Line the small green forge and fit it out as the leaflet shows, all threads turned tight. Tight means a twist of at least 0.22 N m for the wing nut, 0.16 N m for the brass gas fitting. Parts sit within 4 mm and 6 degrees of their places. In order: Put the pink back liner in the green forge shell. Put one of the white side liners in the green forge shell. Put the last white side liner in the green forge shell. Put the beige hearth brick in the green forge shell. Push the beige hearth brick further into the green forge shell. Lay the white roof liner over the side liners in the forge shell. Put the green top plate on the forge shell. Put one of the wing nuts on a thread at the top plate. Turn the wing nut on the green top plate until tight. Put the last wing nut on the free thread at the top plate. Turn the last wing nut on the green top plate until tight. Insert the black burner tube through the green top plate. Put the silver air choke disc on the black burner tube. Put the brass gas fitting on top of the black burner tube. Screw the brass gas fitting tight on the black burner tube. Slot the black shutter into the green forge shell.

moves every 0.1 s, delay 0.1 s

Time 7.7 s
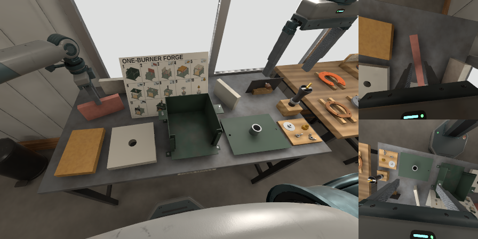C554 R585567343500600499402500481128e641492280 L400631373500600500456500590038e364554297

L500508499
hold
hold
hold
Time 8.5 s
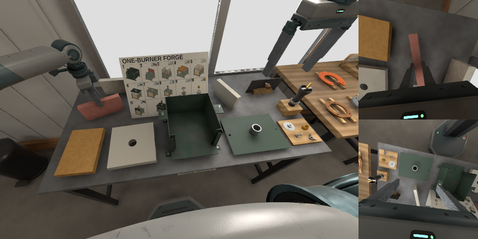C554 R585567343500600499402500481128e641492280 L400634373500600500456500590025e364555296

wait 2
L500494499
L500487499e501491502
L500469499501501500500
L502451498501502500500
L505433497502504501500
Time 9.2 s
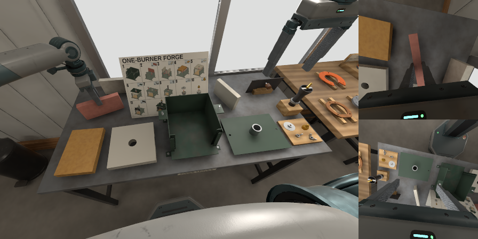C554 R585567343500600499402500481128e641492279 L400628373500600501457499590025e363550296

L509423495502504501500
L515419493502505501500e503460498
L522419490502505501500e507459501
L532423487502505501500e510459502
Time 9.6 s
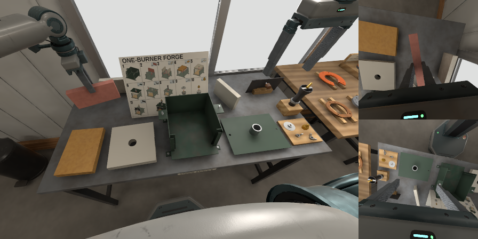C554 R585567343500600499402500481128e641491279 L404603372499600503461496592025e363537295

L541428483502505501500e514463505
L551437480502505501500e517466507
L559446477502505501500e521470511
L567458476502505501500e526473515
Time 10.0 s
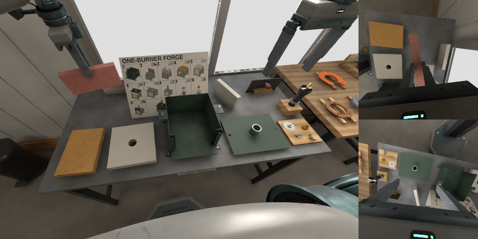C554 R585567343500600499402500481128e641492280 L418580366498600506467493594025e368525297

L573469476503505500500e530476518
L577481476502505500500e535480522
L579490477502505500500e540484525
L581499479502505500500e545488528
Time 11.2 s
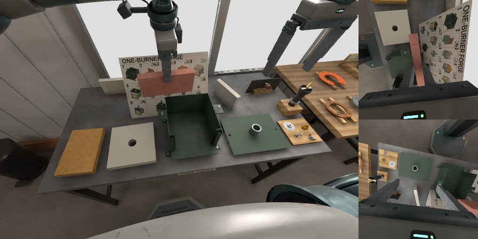C554 R584567343500600499402500481128e640492280 L496581353497599515483485597025e419518322

L545518514503503499500e544511511
L527510511502502499500
hold
hold
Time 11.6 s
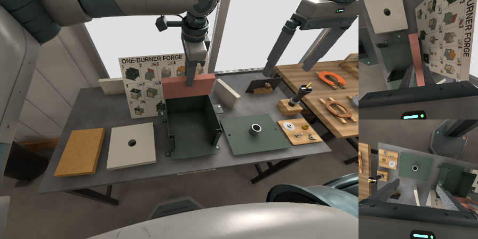C554 R584567343500600499402500481128e640491280 L511587357497599517486483598025e431521324

L499498499
L499498499
hold
L500503499500500502500
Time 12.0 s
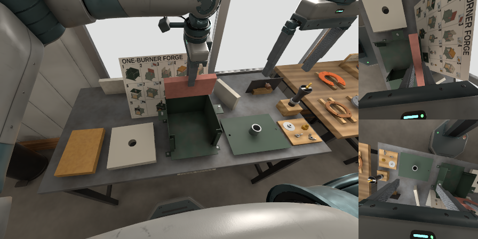C554 R584567343500600499402500481128e640492280 L512588358498599517486483598025e431521325

L501510499500500505500
L501517499500501506500
L501520499
L501517499500500502500
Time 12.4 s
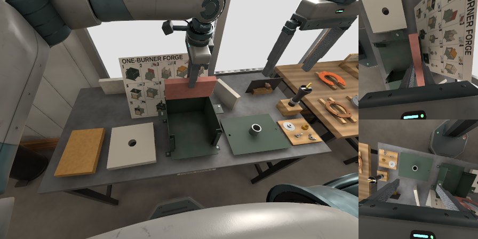C554 R584567343500600499402500481128e640492280 L512592358493598517488482598025e435523326

L502510499
hold
L500501499501500498500
L499500498501500497500
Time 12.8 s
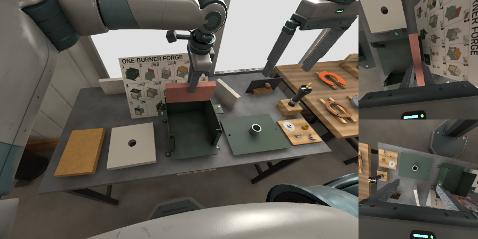C554 R584567343500600499402500481128e640491280 L513596358492598517488482598025e436524326

L498501498501500496500
L497500498500500495500
L497500499500500495500
L497502498
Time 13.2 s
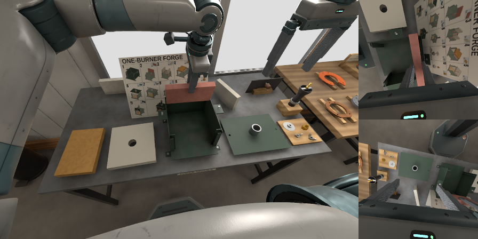C554 R584567343500600499402500481128e640492280 L512597358495598517487482598025e432526326

L498506498501500497500
L499507498
L499505499
hold
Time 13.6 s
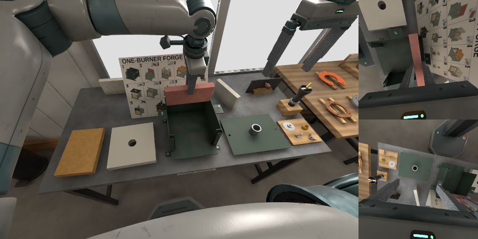C554 R584567343500600499402500481128e640492280 L511599358498598518486482597025e430528326

hold
hold
L500510499
L500523499e502513503
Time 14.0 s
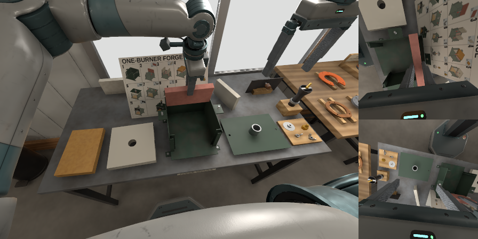C554 R584567343500600499402500481128e640492280 L511600358498598518486482597025e430528327

L500533499e502519504
L499535500500501500500e503520504
L500535500e503522504
L499535500e503524504
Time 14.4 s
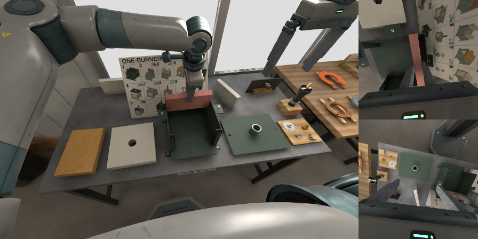C554 R584567343500600499402500481128e640492280 L511612358498598517487483598025e430535328

L499535500e502522503
L499533501
L498524506
L498515510
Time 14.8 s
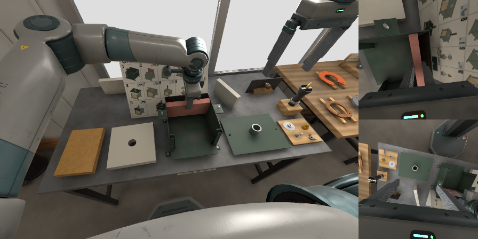C554 R584567343500600499402500481128e640491279 L511623359498598517487483598025e431541329

L498507509
L499504504
hold
hold
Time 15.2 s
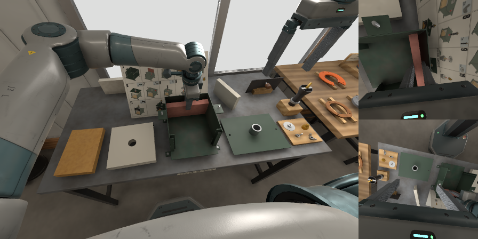C554 R584567343500600499402500481128e640491279 L511626361498598517487483598025e431543329

hold
hold
hold
L499498499
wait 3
R500499499500501500500
R501499498500502500500
R503499498500504501500
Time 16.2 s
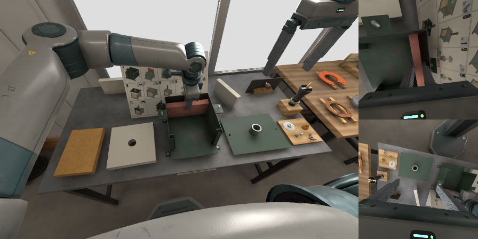C554 R584567343500600499402500482128e640491279 L511626361498598517487483598025e431543329

R505498498500505502500
R508498498500507502500 L499499499
R510499497500509503500e507505493
R511499497500511503500e508505491
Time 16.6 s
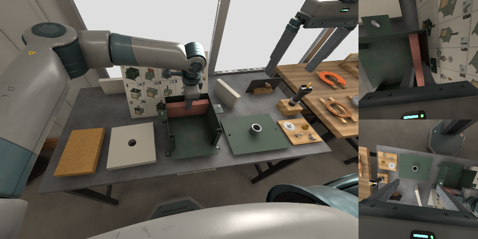C554 R587567343497600499401497490128e643493277 L511626362498598517487483598025e431543329

R512500496500513504500e509507489
R513500496500514504500e510510489
R515501496499515505500e512513488
R516502496498517506500e513515488
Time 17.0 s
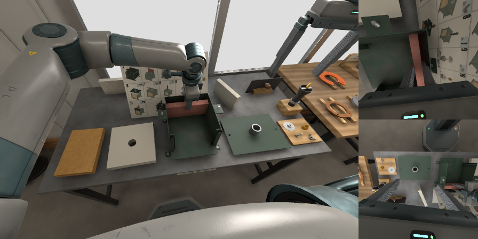C554 R592567342492600500400492506128e646497273 L511626362498598517487483598025e431544329

R516504496498518506500e513516487
R516505496498519507500e514518487
R516506495497520507500
R515507495496521508500
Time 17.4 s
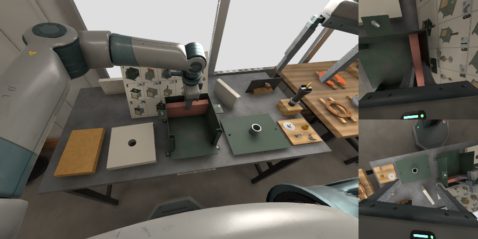C554 R597569341483599500405484528128e652503267 L511626362498598517487483598025e431544329

R514509495495521509500
R513511496495522510500
R511512496494522510500
R509514497493522511500e513531492
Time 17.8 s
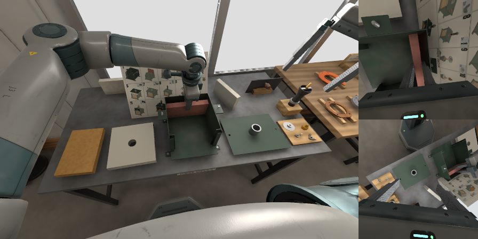C554 R602573340472596500418476552128e657513263 L511626362498598517487483598025e431544329

R506515498492522511500e512533495 L499498499
R503517499491521511500e512536497
R500518499490521511500e510537501
R497519500489520512500e509539504
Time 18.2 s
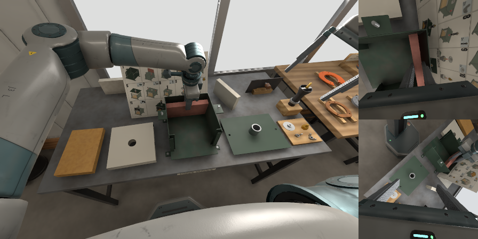C554 R604579340459591499438472573128e661524260 L511626362498598517487483598025e431543329

R493519502488519512500e508540507
R490519504486518512500e506541512
R486519505485517511500e504540515
R482519506484516511500e502540518
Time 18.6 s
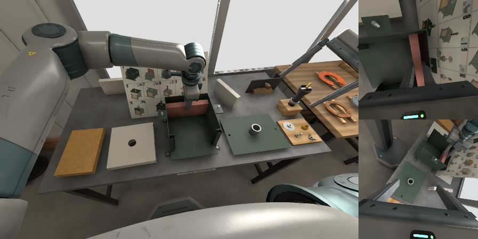C554 R601586341446584496460478589128e663536263 L511626362498598517487483598025e431544329

R479517508484515510500e500538521
R475516509484514509500e498535524
R472514510483513508500
R470513511482512507500e494531530
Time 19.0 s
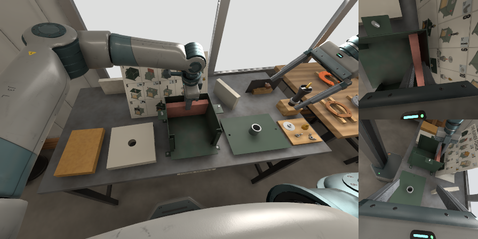C554 R593592345435576491477493597128e663548270 L510626362498598517487483598025e431543329

R469511511482511505500e491527533 Le501500499
R467509512482510504500e489522534 Le501500499
R465507512482508502500e488516536
R464504512482508501500e485513539
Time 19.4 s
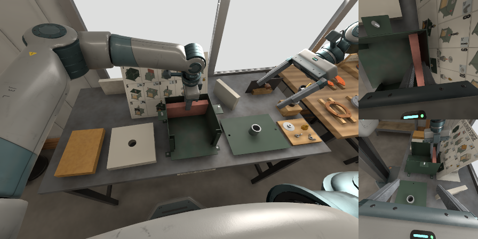C554 R583596349430569483489513599128e659556280 L510626362498598517487483598025e431543329

R463502512482507500500e484507539
R465501511483507498500e483506537
R466499511483506496500e481500539
R468497510484506495500e481495537
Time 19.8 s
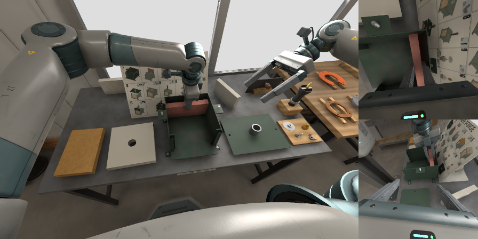C554 R571597353429566474497534594128e654558293 L511626361498599517487483598025e431543329

R469496510485506493500e480492536
R471495510486506492500e480488534
R473495510487506490500e479487533
R476495511488507489500e478483532 Le500501500
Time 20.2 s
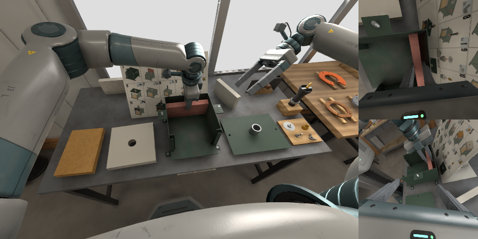C554 R561596357433567467507550586128e647554304 L511626361498599517487483598025e431543329

R480496513489507487500e477481530
R484497516491508485500e477477528
R488499518493509482500e476474527
R492500521496511480500e476474525
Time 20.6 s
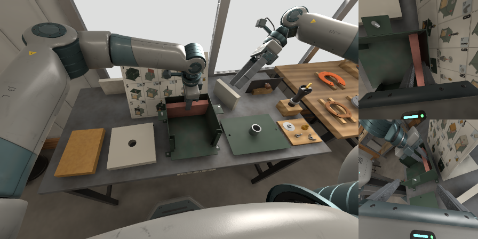C554 R556595363442573464524557578128e640547314 L511626361498599517487483598025e431543329

R496500524498512479500e475473524
R500501527500513478500e475473522
R504500529502514478500e475471520
R508499531504514478500e476471517
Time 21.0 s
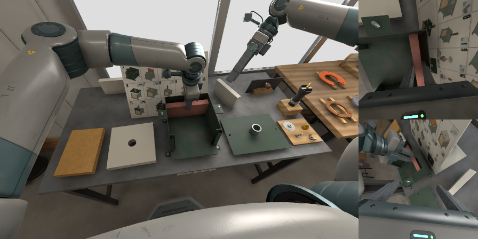C554 R555596372457585470549550572128e632537321 L511626361498599517487483598025e431543329

R511496532505515478500e476471515
R512493532506514479500e476472513
R514491531508514480500e477474512
R515489530508513482500e479476509
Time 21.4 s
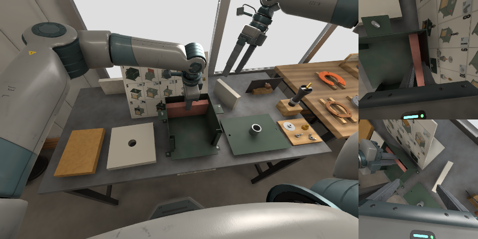C554 R560595383475595481570531564128e625527325 L511626361498598517487483598025e431543329

R515488528509513484500e481478508
R514487525508511486500e483480506
R512486521508510487500
R511487518507508489500
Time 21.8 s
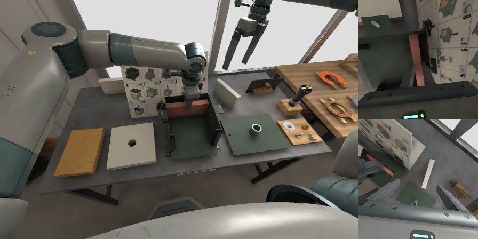C554 R565591392491599493582512555128e620520327 L511626361498599517487483598025e431543329

R509488514506507491500
R507491511505505494500
R505493507504504496500
R502495503
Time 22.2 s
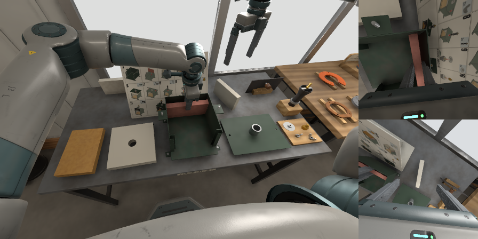C554 R568588397499600499587501550128e618517327 L511626361498598517487483598025e431543329

hold
hold
R499499499
hold
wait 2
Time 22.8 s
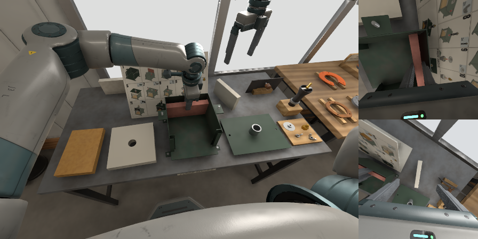C554 R568588397500600500587500549128e617517327 L511626361498598517487483598025e431543329

hold
R498497497
hold
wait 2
R500519498500500499460 L499499499501500499510
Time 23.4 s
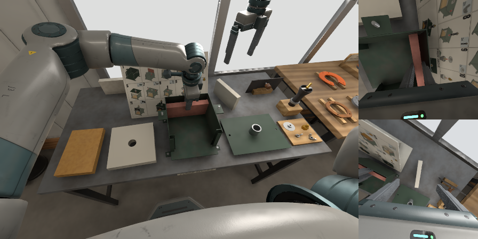C554 R568587397500600500587500549128e617516327 L511626361498598517487483598025e431543329

R500540498500500499460e499516507 L500499499501500500504
R500561498500500499460e499525510 L500494498
R500568500500500500460e499529511 L500488498500500500500
R500564499500500500470e499529510 L500482496
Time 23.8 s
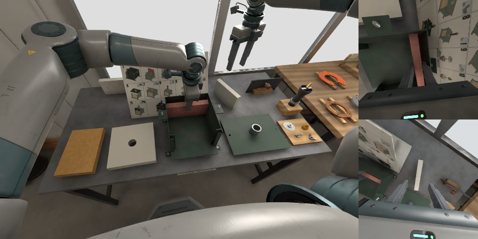C554 R568604397501600500587500549048e618523329 L511625361498598518487482598029e431542328

R500552498e498525509 L499478494
R499532498e498517506 L500467492
Re498510504 L498456490
L490452487499498500500
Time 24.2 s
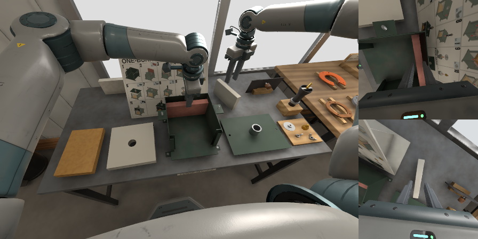C554 R568618397501600500587500549040e618529331 L511615359499598518487482598029e430536328

L478454484499495500500
L461460477498493500500
R499499499 L447465471497491499500
L436471466497490499500
